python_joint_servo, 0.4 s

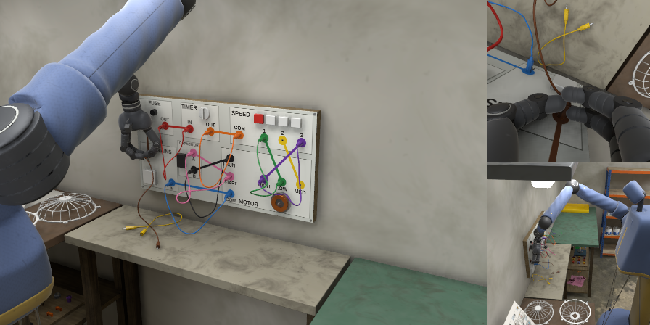R joints 119 -3 -123 86 -57 20 68, 831 182 1048, 20 0 -98, -35 93 -7, 0, tips 0 -15 160, 15 0 159, -15 7 162. Torso joints 705. Base. Camera -398 -933 1526, 83 48 -29, 50 -87 -1
arm.servo_j([2.082, -0.054, -2.151, 1.498, -0.992, 0.342, 1.195])
arm.gripper.move(0.000)
arm.move_thumb(0.000, -0.015, 0.160)
arm.move_index(0.015, 0.000, 0.159)
arm.move_middle(-0.015, 0.007, 0.162)
torso.move(0.705)
base.move(0.000, 0.000, 0.000)

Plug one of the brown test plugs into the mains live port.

arm.servo_j([2.085, -0.051, -2.148, 1.508, -0.989, 0.329, 1.197])
arm.gripper.move(0.020)
arm.move_thumb(0.000, -0.023, 0.158)
arm.move_index(0.015, 0.022, 0.160)
arm.move_middle(-0.015, 0.022, 0.160)
